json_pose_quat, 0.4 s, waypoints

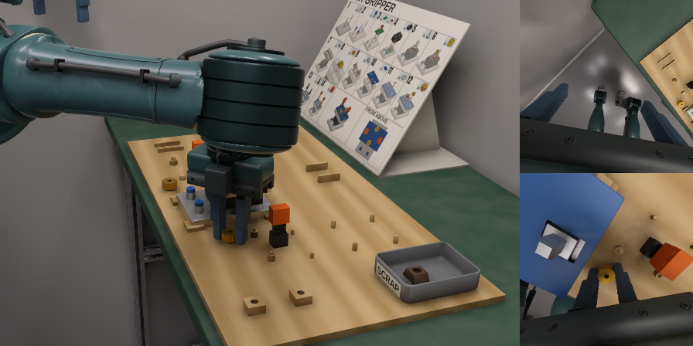R 334 -342 25, 1 1 -100, 17 -99 -1, 24. L 489 169 255, 0 0 -100, 0 -100 0, 110. Base. Camera -336 -853 484, 75 52 -40, 57 -82 1
{"right": {"position": [0.334, -0.342, 0.025], "rotation": [0.003, -0.996, -0.085, -0.004], "gripper": 0.024}, "left": {"position": [0.489, 0.169, 0.255], "rotation": [0.000, 1.000, 0.001, 0.000], "gripper": 0.110}, "base": [0.000, 0.000, 0.000]}

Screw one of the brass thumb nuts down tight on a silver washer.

{"right": {"position": [0.333, -0.342, 0.048], "rotation": [-0.002, -0.996, -0.085, -0.003], "gripper": 0.017}}
